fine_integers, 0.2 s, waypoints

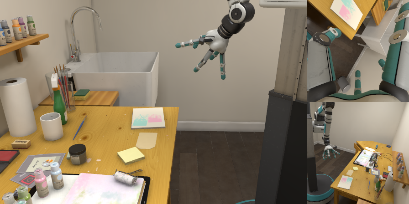R 105 -382 286, 7 -66 -75, -83 -46 32, 131, tips 0 -74 147, 113 -37 129, 43 59 147, -43 59 147, -113 -37 129. Camera 972 382 572, -57 -72 -38, -77 63 -3
10512,-38151,28635,22155,-11409,5221,13084,0,-7391,14699,11292,-3681,12907,4302,5920,14700,-4302,5919,14700,-11292,-3680,12907

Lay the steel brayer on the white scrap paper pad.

14117,-37108,27602,23777,-10210,4868,11529,0,-6891,14699,11294,-3690,12929,3702,5020,14700,-3702,5019,14700,-11294,-3690,12929
